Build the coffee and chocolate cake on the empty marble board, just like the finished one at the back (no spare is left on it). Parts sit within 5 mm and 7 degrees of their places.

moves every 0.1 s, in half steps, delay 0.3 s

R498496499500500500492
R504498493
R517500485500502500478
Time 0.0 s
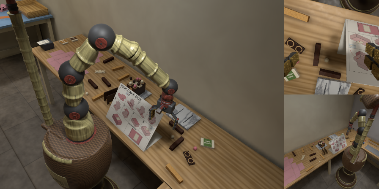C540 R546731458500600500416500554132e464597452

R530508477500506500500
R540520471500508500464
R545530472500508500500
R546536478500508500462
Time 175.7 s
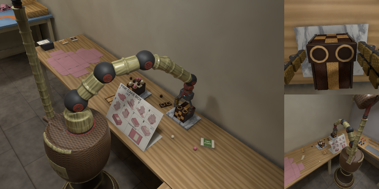C540 R597774533500600500433500574109e512650499

R497452498
R498472499
hold
hold
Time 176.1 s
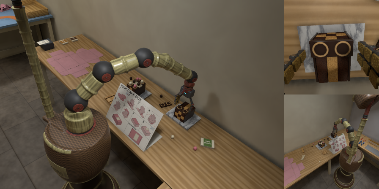C540 R596766533500600500433500574109e511646498

hold
hold
B501504500
B504516500
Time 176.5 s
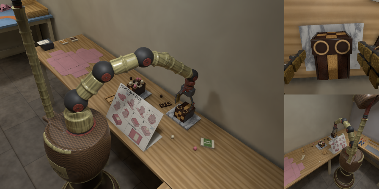C540 R597764533500600500433500574109e510645498

B509530500
B511539500
B511536500
B507524500
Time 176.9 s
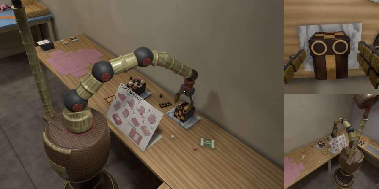C540 R595764535499600501433499574109e509645500

hold
hold
hold
hold
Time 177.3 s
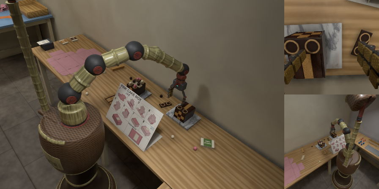C540 R585763548501600499433501574109e500645511

hold
hold
hold
hold
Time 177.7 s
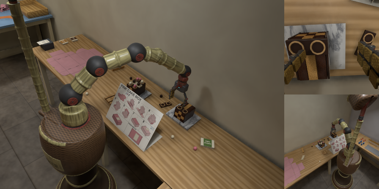C540 R587764545500600500433499574109e500645510

hold
hold
R476494516500496500500
R451490536500492500500
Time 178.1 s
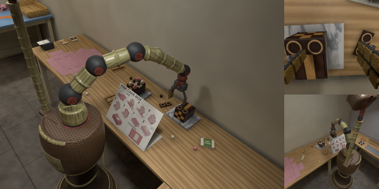C540 R586764546500600500433500574109e500645511

R425486554500490500500
R413484563500488500500
R407484569500486500500
R406484570500484500500
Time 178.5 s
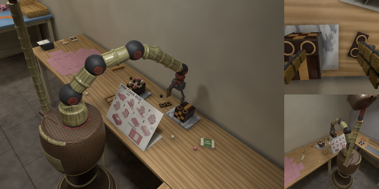C540 R581764550500600500430500572109e497643512

R406484570500484500500
R406486570500486500503
R406484570502486501500
R403486571501486503500
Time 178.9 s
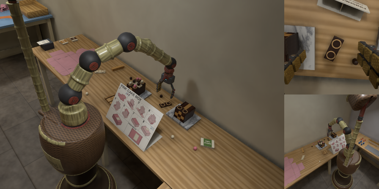C540 R562761564501600500423501564109e487635518

R404486569501484503500
R406488570500484500500
R406490570500486500500
R405494572502486501500
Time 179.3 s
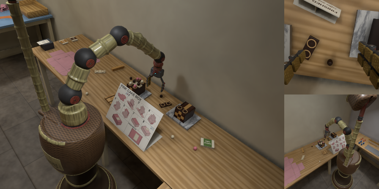C540 R543759579500600500417500556112e477629525

R405496572501486503500
R406498570501484503500
R406498570502484501503
R407498569502486501500
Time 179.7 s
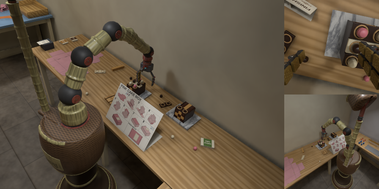C540 R524758594501600500412501547112e467626531

R407496569502486501500
R408496570502486501500
R408498570502484501500
R408498570502484501500
